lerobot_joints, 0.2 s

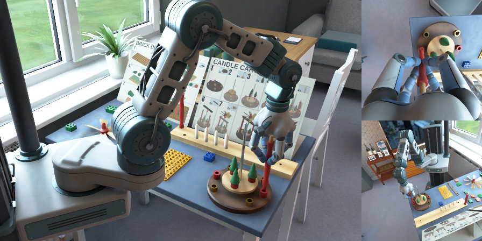R joints 39 -40 21 107 0 52 -77, 564 -99 167, 0 0 -100, 21 98 0, 11, tips 0 -16 156, 16 0 157, 0 14 157, -14 0 157. Torso joints 581. Base. Camera 13 -764 757, 33 80 -50, 92 -38 0
{"j1.pos": 39.1, "j2.pos": -39.7, "j3.pos": 20.9, "j4.pos": 106.9, "j5.pos": -0.2, "j6.pos": 52.2, "j7.pos": -76.9, "grip.pos": 7, "thumb_x.pos": 0.0, "thumb_y.pos": -15.6, "thumb_z.pos": 155.7, "index_x.pos": 15.5, "index_y.pos": 0.0, "index_z.pos": 156.6, "middle_x.pos": 0.0, "middle_y.pos": 14.2, "middle_z.pos": 156.8, "ring_x.pos": -14.3, "ring_y.pos": 0.0, "ring_z.pos": 156.7, "t1.pos": 581.2, "forward.pos": 0.0, "left.pos": 0.0, "turn_left.pos": 0.0}

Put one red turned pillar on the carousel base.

{"j1.pos": 39.3, "j2.pos": -39.4, "j3.pos": 21.4, "j4.pos": 106.9, "j5.pos": -1.4, "j6.pos": 51.7, "j7.pos": -76.6, "grip.pos": 0, "thumb_x.pos": 0.0, "thumb_y.pos": 8.3, "thumb_z.pos": 139.9, "index_x.pos": -21.6, "index_y.pos": 0.0, "index_z.pos": 128.2, "middle_x.pos": 0.0, "middle_y.pos": -24.0, "middle_z.pos": 127.1, "ring_x.pos": 23.0, "ring_y.pos": 0.0, "ring_z.pos": 127.2, "t1.pos": 581.2, "forward.pos": 0.2, "left.pos": 0.0, "turn_left.pos": 0.0}
